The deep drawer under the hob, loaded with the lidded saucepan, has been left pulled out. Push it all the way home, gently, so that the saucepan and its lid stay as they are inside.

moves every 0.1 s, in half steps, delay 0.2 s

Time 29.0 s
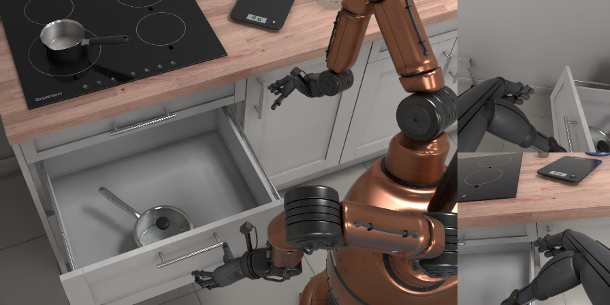C552 R546820550428566481500527596081t513490603i518589604m503590605r489590602e596711543 L505828426458560568569472567081t513510603i518411604m503411605r489410602e548723392

hold
L500498500
R500506500e500506500 Le504500498
R500512500e500514500 Le508500499
R500518500e501520498 Le514500499
R500524500e501524498 Le518500497
R503528500e500530500 Le521500497
R503532500e500532500 L500496500e524500497
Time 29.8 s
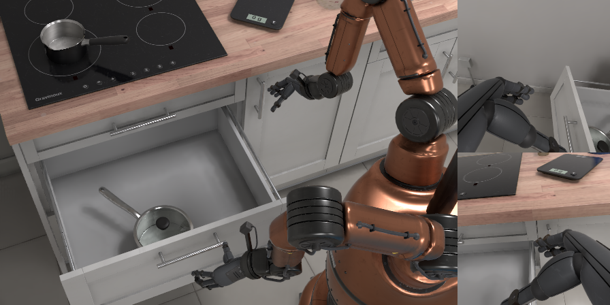C552 R546822550428566481500527596081t513490603i518589604m503590605r489590602e596713543 L505828426458559568569472567081t513510603i518411604m503411605r489410602e550723392

R500536500e500536500 Le528502495
R500538500e500540500 Le531504495
R500540500e500540500 Le532506496
R500540500e500542500 L502498501e532506496
R500540500e500540500 Le534508495
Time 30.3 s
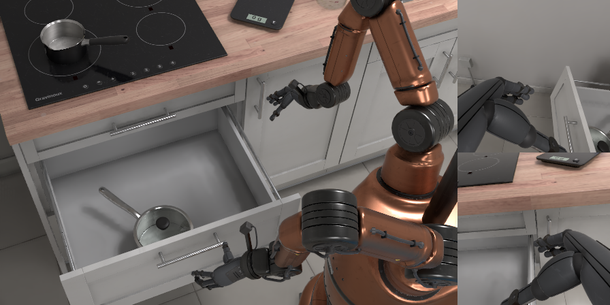C552 R546832550428566481500527596081t513490603i518589604m503590605r489590602e596723543 L505828426458560568569472567081t513510603i518411604m503411605r489410602e556724391

R500538500e501538498 Le534510495
R500534500e501536498 Le532510496
R500530500e501530498 Le527510497
R501526498e500526500 Le524508497
R500522500e500522500 Le518508497
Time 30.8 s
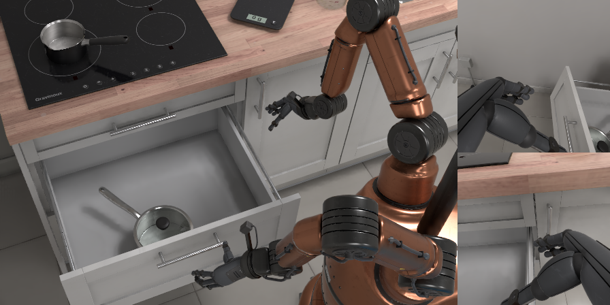C552 R546843550428566481500527596081t513490603i518589604m503590605r489590602e596734543 L505828426458560568569472567081t513510603i518411604m503411605r489410602e565726389

R500516500e500516500 L501502498
R500508500e500510500
hold
hold
R489506480504498498500
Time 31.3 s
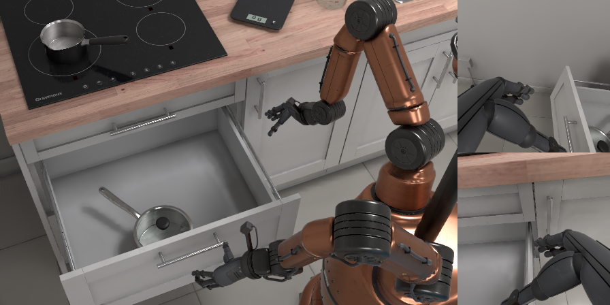C552 R546848550428566481500527596081t513490603i518589604m503590605r489590602e597739543 L506828426458560568569472567081t513510603i518411604m503411605r489410602e570728389

R474510456510494495500
R463516433517492493500
R457518418522490493500
R457520407523490491500
R458518402525490493500
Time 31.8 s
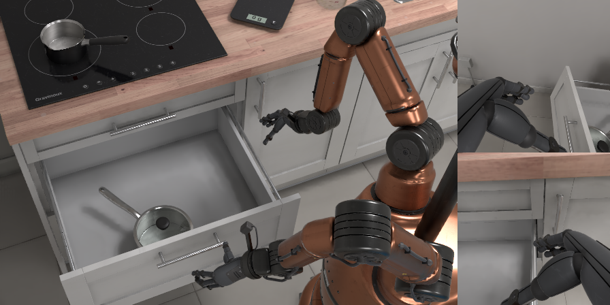C552 R541850542430570484497520598081t513490603i518589604m503590605r489590602e588742540 L506828426458560568569472567081t513510603i518411604m503411605r489410602e570728389

R463516399525490493500
R466514399527490494500
R470512397527488494500
R473510397527486494500
R473510397527486494500
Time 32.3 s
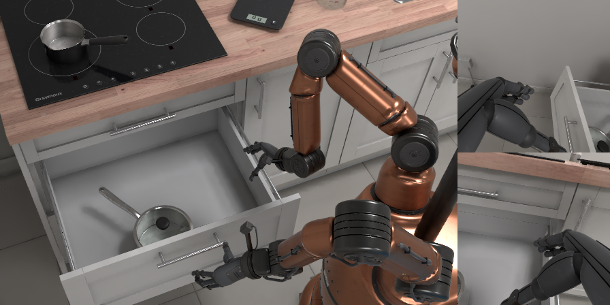C552 R530855516437578495487496599081t513490603i518589604m503590605r489590602e564752521 L505828426458560568569472567081t513510603i518411604m503411605r489410602e570728389

R474512395527488494500
R476514397525490493500e473540403
R476516397525490493500e481542406
R474520398526490491500e488546404
R473526400530492489500e493552404
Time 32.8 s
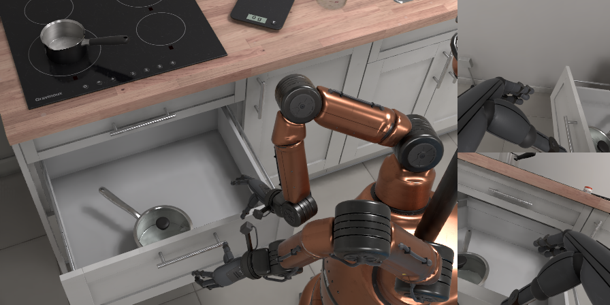C552 R523859488442581508475473593081t513490603i518589604m503590605r489590602e552762493 L505828426458560568569472567081t513510603i518411604m503411605r489410602e570728389

R468536406532494488500
R460546418532496488500
R455558439530498489500
R455568461529500488500
R461570484522500490500
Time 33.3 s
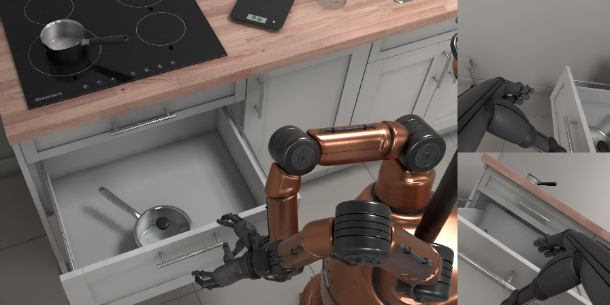C552 R514868462450582528465451580081t513490603i518589604m503590605r489590602e551778467 L505828426458560568569472567081t513510603i518411604m503411605r489410602e570728389

R469564505517500493500
R478554513510500495500
R485546514505498497500
R492534512
R496524510501500498500
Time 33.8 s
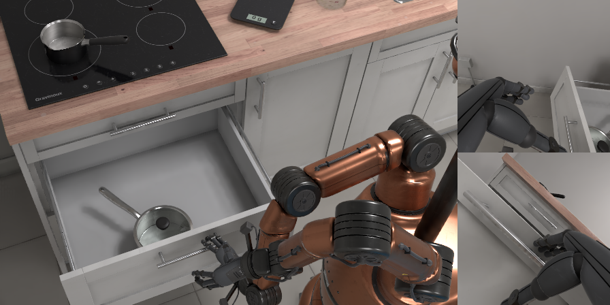C552 R505886459458579544460440569081t513490603i518589604m503590605r489590602e554801457 L505828426458560568569472567081t513510603i518411604m503411605r489410602e570728389

R499514507
R502508501i500496501
Ri500495502
Ri500494502
R500504503
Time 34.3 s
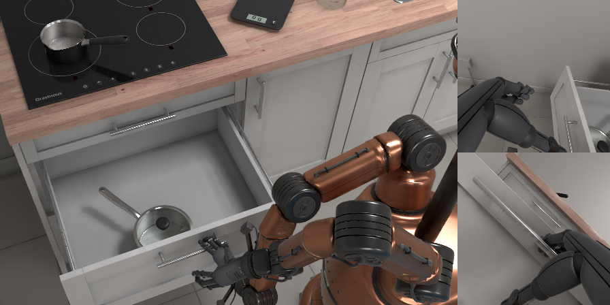C552 R504891461458578546460438568081t513490603i518593603m503590605r490590602e554806457 L506828426458559568569472567081t513510603i518411604m503411605r489410602e570728389

R498506509i499493503
R494508519498498499500
R489508531i499494502 L499500502
R484510539496498499500r499503499
R480512551496498499500i500493503r499504499
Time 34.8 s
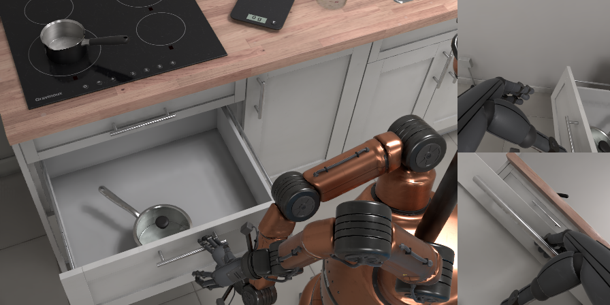C552 R503891463457578546459438567081t513490603i518592603m503590605r490588603e554806458 L506828426458559568569472567081t513510603i518411604m503411605r489410602e570728389

R476512561496496499500i500493502
R472512571r499505499
R470512580497496497500i499489504r499506499
R468514586495494496500r499508498
R466514587494494498500i499489503
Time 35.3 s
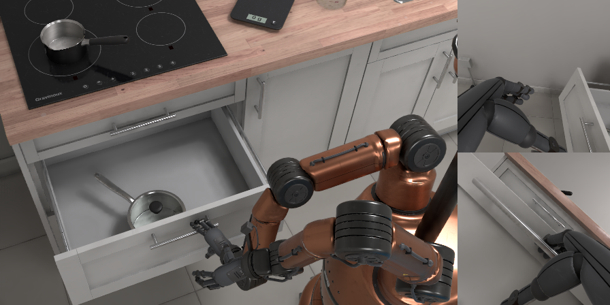C552 R496891478456578544459439567081t513489603i518592603m503589605r490586603e551803466 L506828426458559568569472567081t513510603i518411604m503411605r489410602e570728389

R467512590494494498500m500501500r500509498
R467512590496494499500i500489503r500510497
R467510590496494499500
R466508587496494499500r499510497
R466508587496494499500
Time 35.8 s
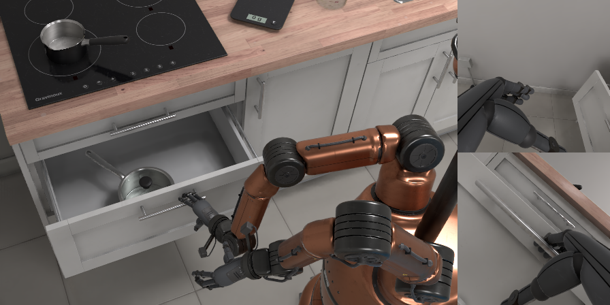C552 R487891501454579541456440566081t513489603i518589604m503590605r490587603e548801480 L506828426458559568569472567081t513510603i518411604m503411605r489410602e570728389

R467508590496494499500r499511497
R467508590496494499500i499489503r500512496
R468508589497494500500i498487503
R470508583497494500500i498486503r500513496
R473508577497494500500i498486503
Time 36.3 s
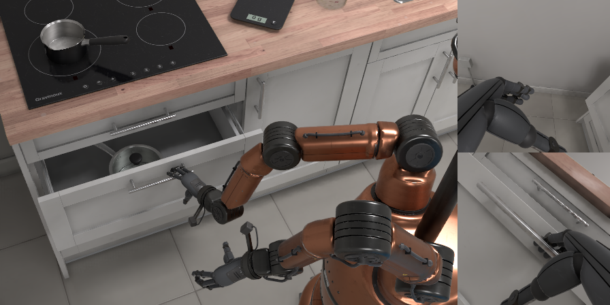C552 R478891524452580537453441566081t513489603i518589604m503590605r490587603e547801493 L506828426458559568569472567081t513510603i518411604m503411605r489410602e570728389

R476508567497494500500r499514495
R481508558
R485508548498496499500r499515494
R487508542498496499500r499516494
R490508536497496500500r499516493
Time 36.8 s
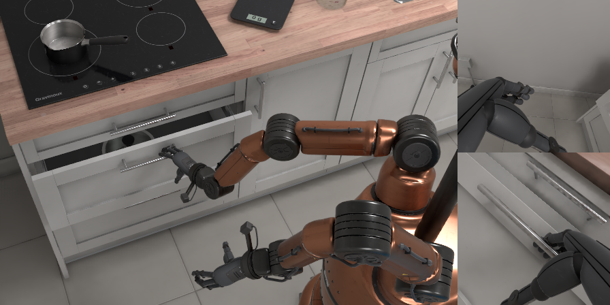C552 R470891541451580534451442565081t513489603i518587604m503590605r490587603e549806503 L505828426458559568569472567081t513510603i518411604m503411605r489410602e570728389

R491508532r499517493
R495508527
R495508524500496500500r499518493
R496508523
R497508521r500519493
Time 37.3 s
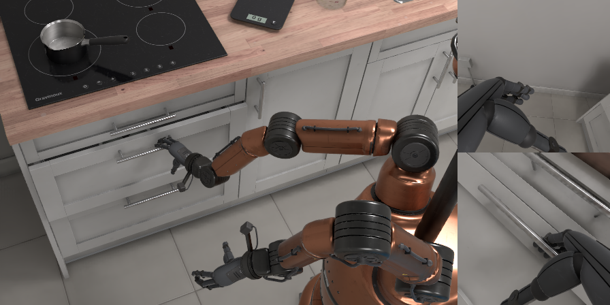C552 R467891549450580533450443565081t513489603i518587604m503590605r489587603e550809508 L505828426458559568569472567081t513510603i518411604m503411605r489410602e570728389

R497506519r500519492
R498506517i499487503r499520492
R498506514
R501506511
R502506507500498500500r499520491
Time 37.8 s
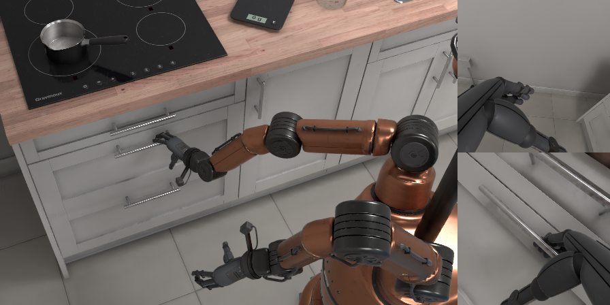C552 R465891554450581532449443565081t513489603i518588604m503590605r490588603e552812510 L505828426458559568569472567081t513510603i518411604m503411605r489410602e570728389

Rr499521491
hold
Rr499522490
hold
R502496504r498523489
R504484501
R507470495r497523489
R510460485
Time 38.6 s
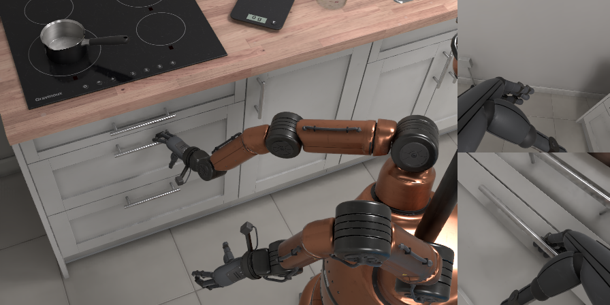C552 R465890554450581532449443565081t513489603i518587604m503590605r491588603e552812510 L505828426458559568569472567081t513510603i518411604m503411605r489410602e570728389

R516458466
R522462447r497509495
R528470431i500499500r500492505
R531476431i501510498r501486508
R527484441i501513498r502485508
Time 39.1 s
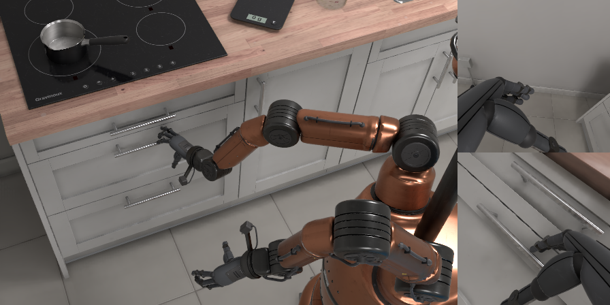C552 R469882547450581532449443564081t513489603i517575607m503590605r488610592e549797508 L505828426458560568569472567081t513510603i518411604m503411605r489410602e570728389

R518490458i501511498r501488505
R508496478
R502500494
Rr500498500
hold
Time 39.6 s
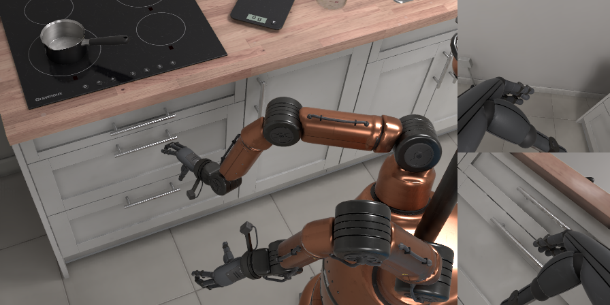C552 R475878534450580532449443564081t513490603i518589604m503590605r489592602e547788501 L505828426458560568569472567081t513510603i518411604m503411605r489410602e570728389

hold
hold
hold
hold
hold
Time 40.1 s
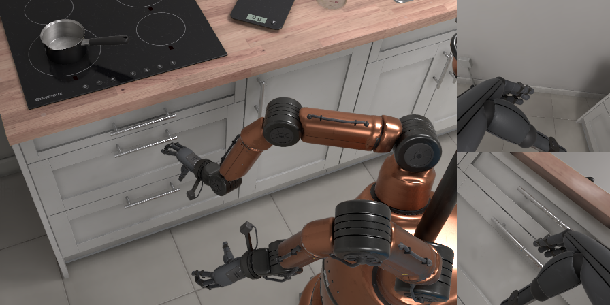C552 R475878533450581532449443564081t513490603i518589604m503590605r489590602e547789501 L505828426458560568569472567081t513510603i518411604m503411605r489410602e570728389

hold
hold
hold
hold
hold
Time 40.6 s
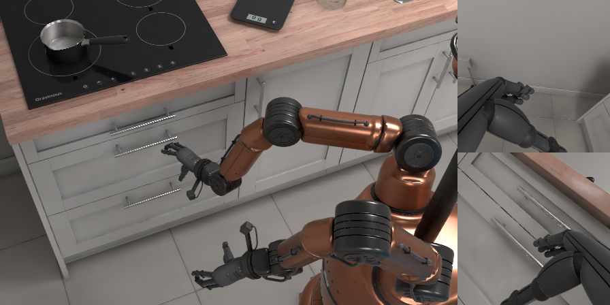C552 R475878534450581532449443564081t513490603i518589604m503590605r489590602e547789501 L505828426458560568569472567081t513510603i518411604m503411605r489410602e570728389

done
